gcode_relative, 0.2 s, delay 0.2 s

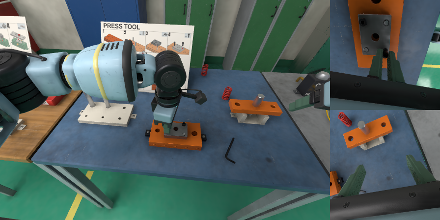R 489 -326 201, 54 -7 -84, -13 -99 0, 80. L 488 35 76, 1 -1 -100, -98 17 -1, 11. Base. Head 7 46. Camera 195 10 459, 69 8 -72, 12 -99 0

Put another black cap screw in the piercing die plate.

T2 G91 G1 X0.1 Y0.1 Z-2.7 A0.0 B0.0 C0.0 S0.0
